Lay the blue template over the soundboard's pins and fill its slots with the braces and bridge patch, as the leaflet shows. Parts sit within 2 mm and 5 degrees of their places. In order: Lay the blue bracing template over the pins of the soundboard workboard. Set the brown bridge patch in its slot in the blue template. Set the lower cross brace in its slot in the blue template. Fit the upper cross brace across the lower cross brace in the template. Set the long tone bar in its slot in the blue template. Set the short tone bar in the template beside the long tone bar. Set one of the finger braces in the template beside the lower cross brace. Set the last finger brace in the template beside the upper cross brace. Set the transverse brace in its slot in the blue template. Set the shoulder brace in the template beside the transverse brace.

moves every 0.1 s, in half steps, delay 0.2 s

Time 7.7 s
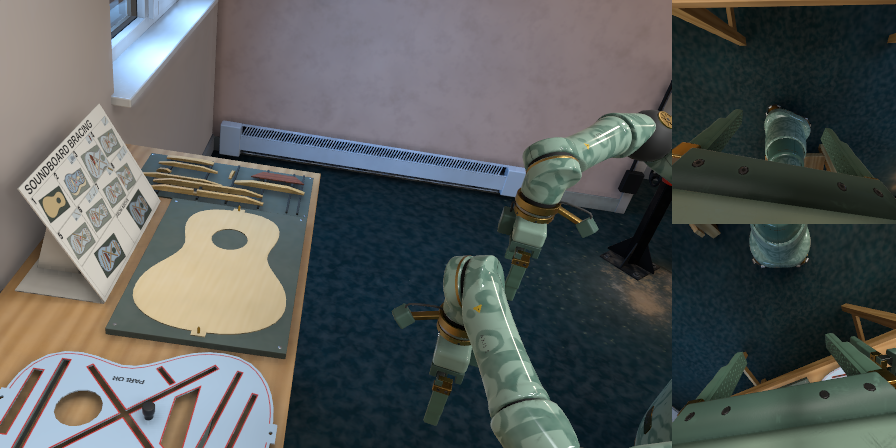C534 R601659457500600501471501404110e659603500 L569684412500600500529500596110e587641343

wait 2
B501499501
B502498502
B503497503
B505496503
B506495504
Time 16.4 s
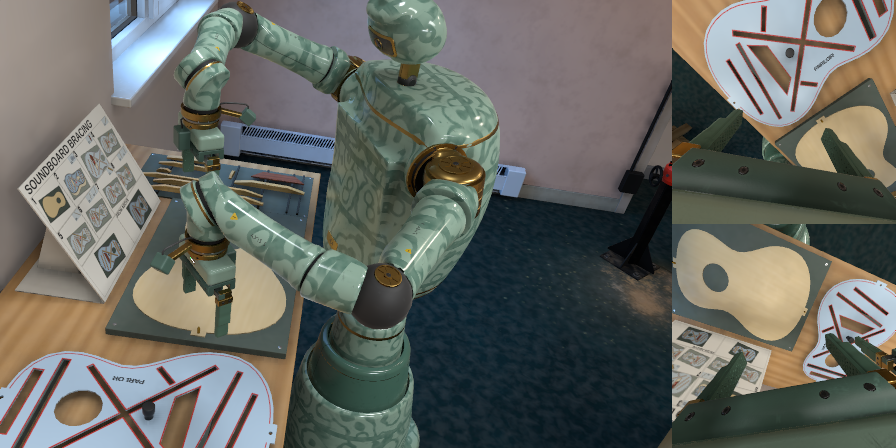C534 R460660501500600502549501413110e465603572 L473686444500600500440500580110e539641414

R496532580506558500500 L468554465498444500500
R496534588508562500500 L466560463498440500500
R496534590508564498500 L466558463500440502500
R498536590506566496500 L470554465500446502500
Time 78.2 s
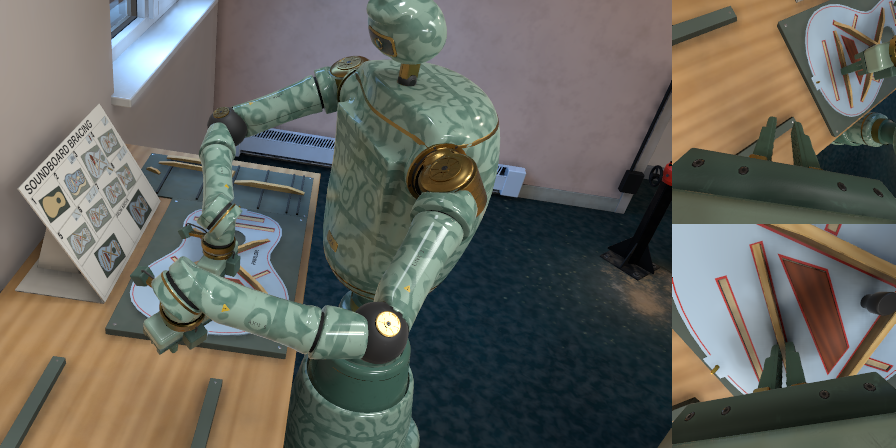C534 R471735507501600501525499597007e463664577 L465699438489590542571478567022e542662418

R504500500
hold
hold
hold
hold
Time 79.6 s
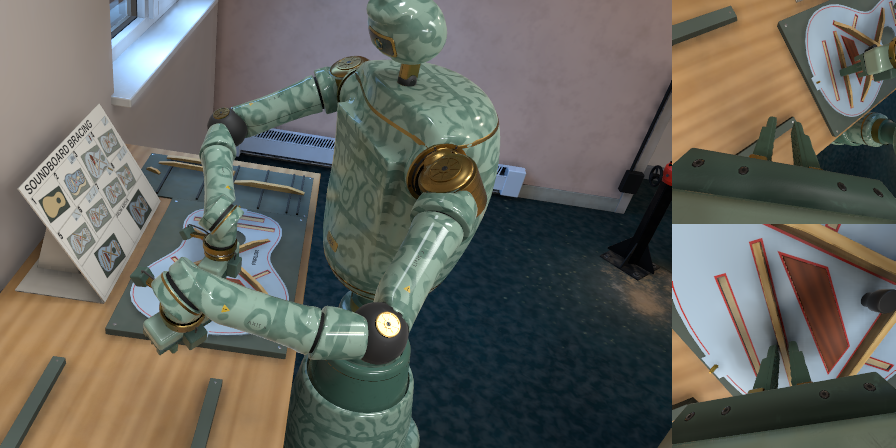C534 R472735506500600501525499597015e463664576 L465699438489590542571478567022e542662418

hold
R500486500
R500470502
R500456504
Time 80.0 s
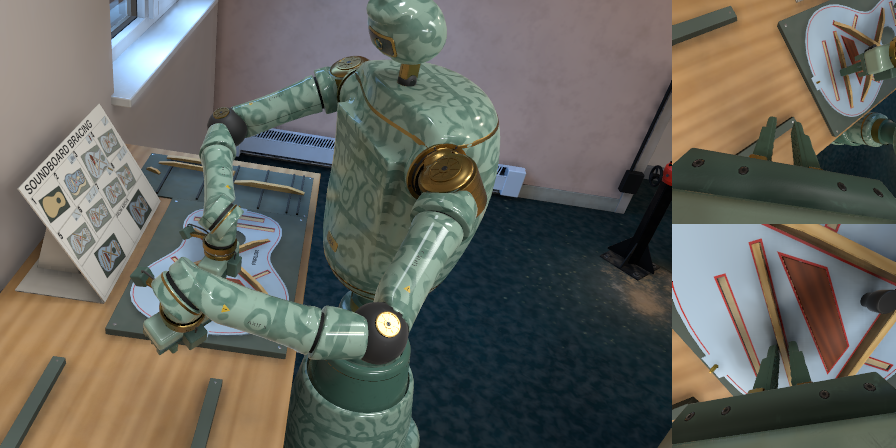C534 R472734507500600501525499597015e463663576 L465699438489590542571478567022e542662418

R497454512
R488468535
R479484559500498500500
R468494588500496500500
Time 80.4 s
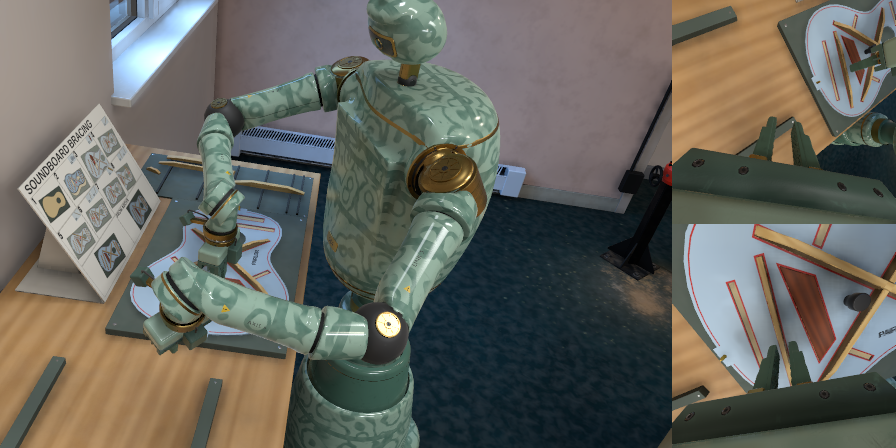C534 R471725510500600501525499597015e460658580 L465699438489590542571478567022e542662418

R461498606500496498500
R457500616500496498500
R455500620502496500500
R455500620502496500500
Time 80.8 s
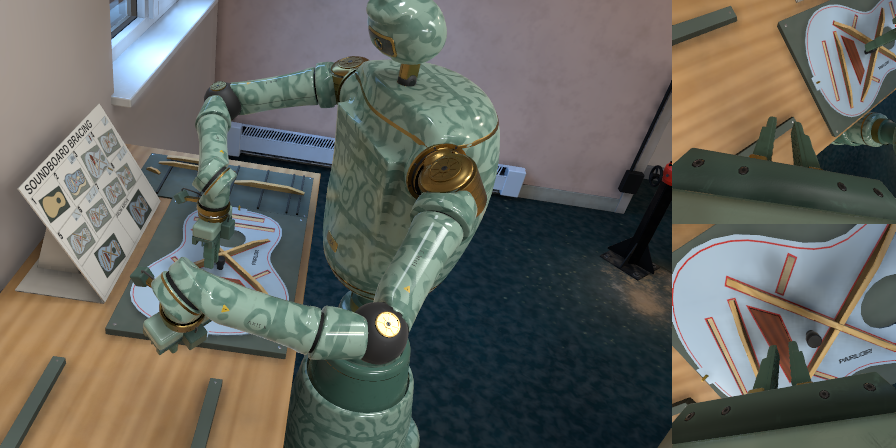C534 R463725531501600500522500597015e457656602 L465699438489590542571478567022e542662418

R455500620502496500500
R457500620500496500500
R457500620500496500500
R457500620502496500500
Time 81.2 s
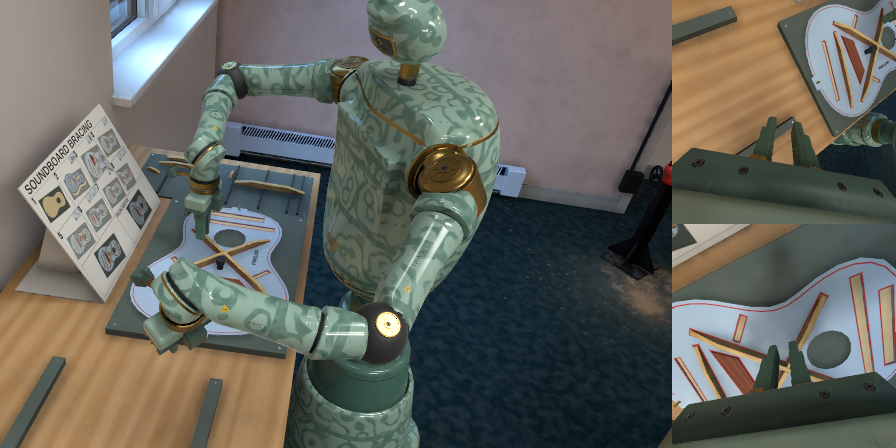C534 R454725557501600500519500598015e462651626 L465699438489590542571478567022e542662418

R457500618502496500500
R455500620502496500500
R457500618502496500500
R457498618500496500500
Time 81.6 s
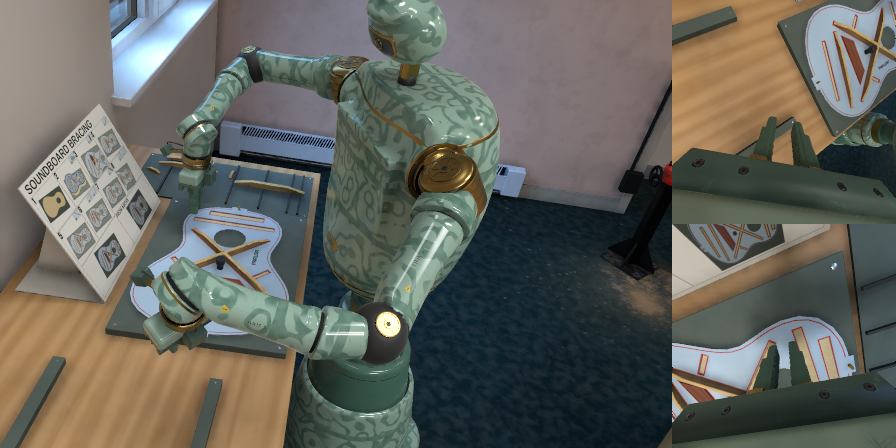C534 R444725583501600501516499599015e472646645 L465699438489590542571478567022e542662418

R455498620500496500500
R455498620500496500500
R457498618
R457498618502496502500
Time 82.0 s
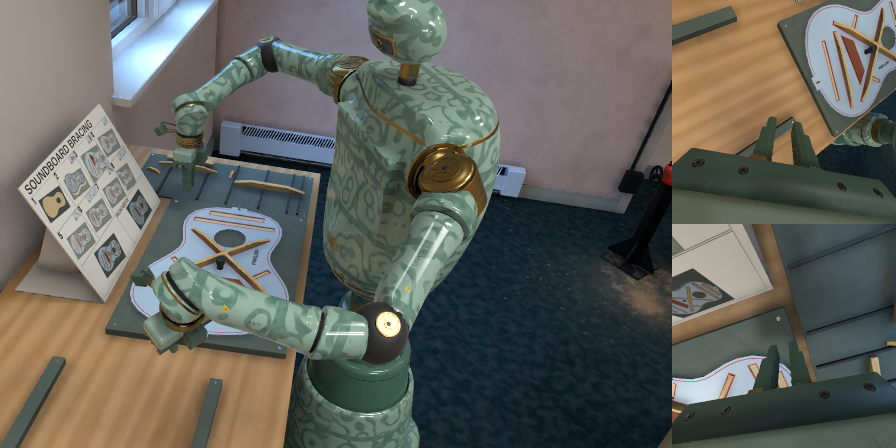C534 R435725609502600500513500599015e482643656 L465699438489590542571478567022e542662418

R457500618502496502500
R457500614500496502500
R461500604500496500500
R468498588e498494498
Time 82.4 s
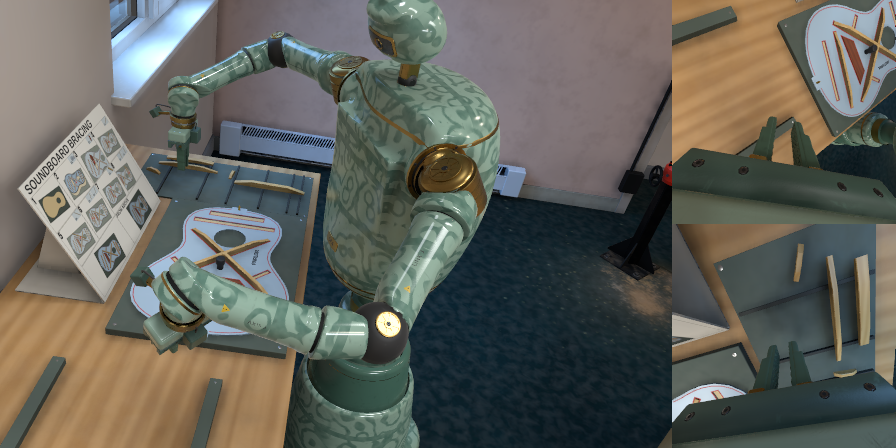C534 R426725634501600500510500599015e487641660 L465699438489590542571478567022e542662418

R475498567502498502500
R482498547502498502500
R491500528
R495498512
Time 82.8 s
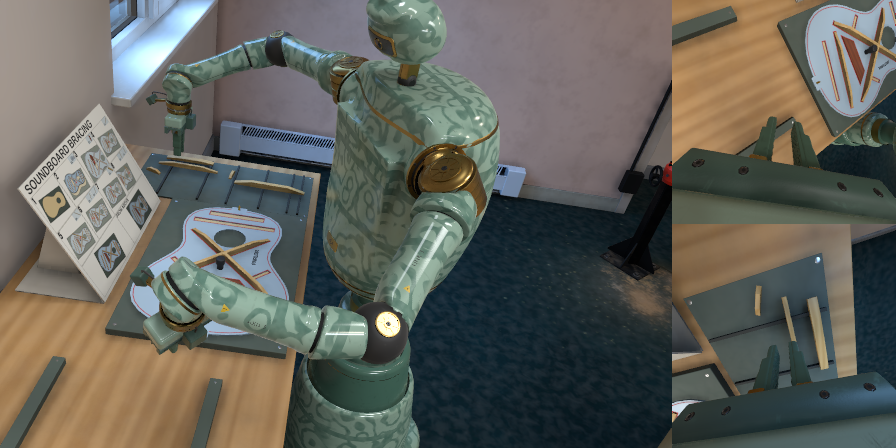C534 R421725649501600501509499600015e486641659 L465699438489590542571478567022e542662418

hold
R500498500
hold
hold
hold
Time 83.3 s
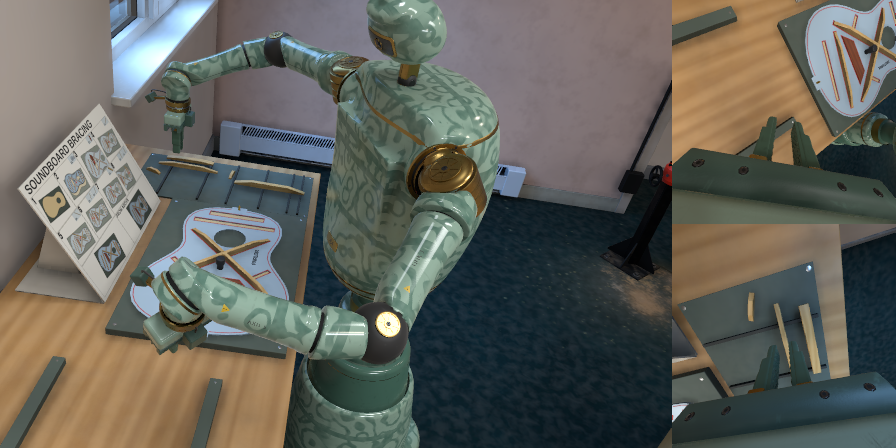C534 R420725651501600501508499600015e486641659 L465699438489590542571478567022e542662418

hold
R510506500500500500503
R520514499
R532524499
R540532498
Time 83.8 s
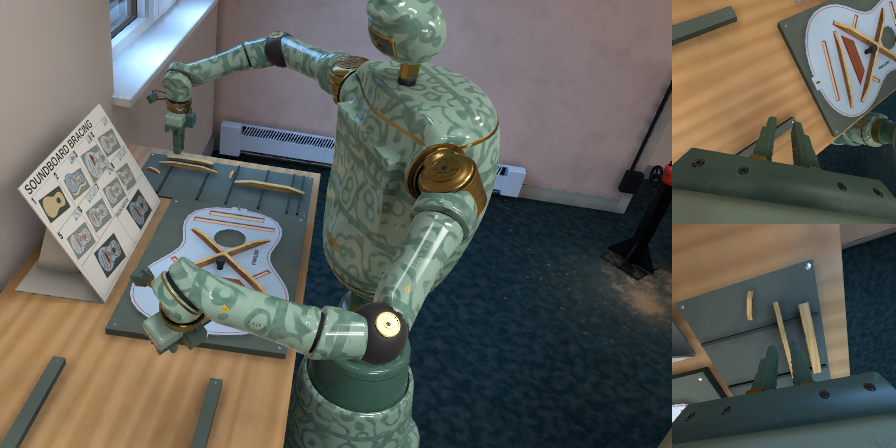C534 R422726651501600501508499600018e487641660 L465699438489590542571478567022e542662418

R532536499
R518536499
R506530500
R500520500
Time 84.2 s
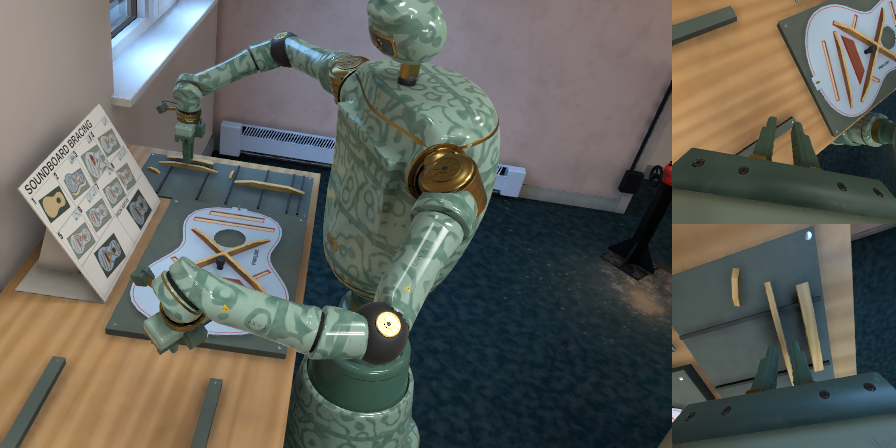C534 R428734650501600501509499600018e489642661 L465699438489590542571478567022e542662418

hold
hold
hold
R500500500
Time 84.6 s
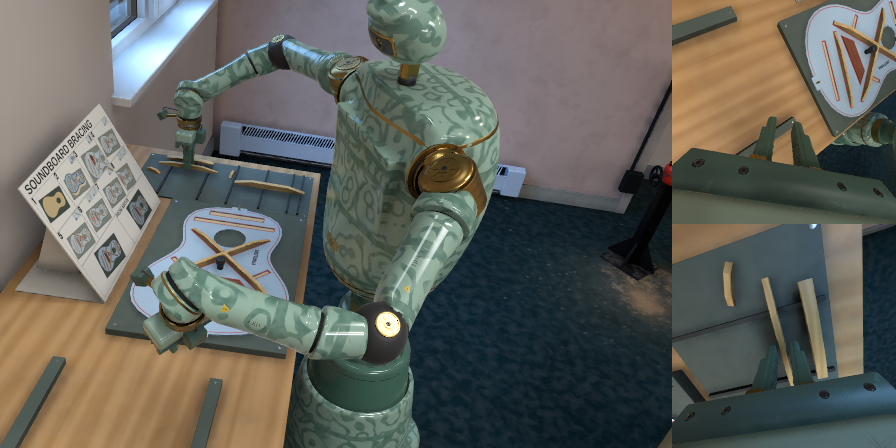C534 R428736651501600501508499600018e488643661 L465699438489590542571478567022e542662418

hold
hold
hold
R502498500500500500482
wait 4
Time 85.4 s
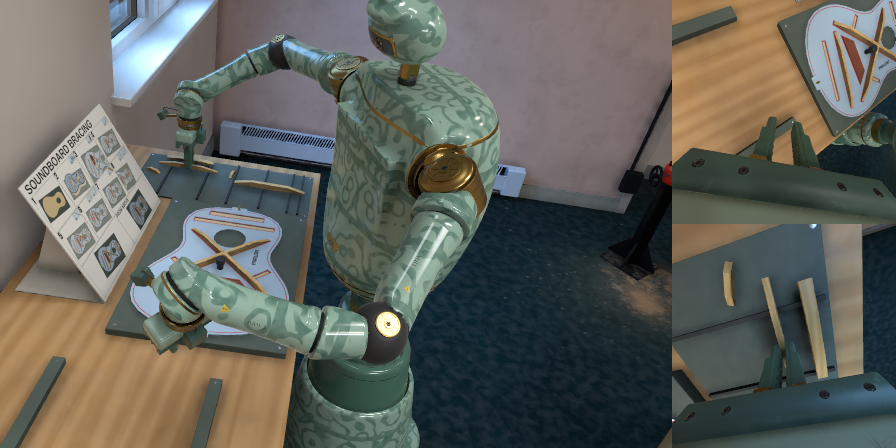C534 R429736650501600501508499600007e488643661 L465699438489590542571478567022e542662418

hold
R500486500
R500468500
R502448498
R506438492
R513452473
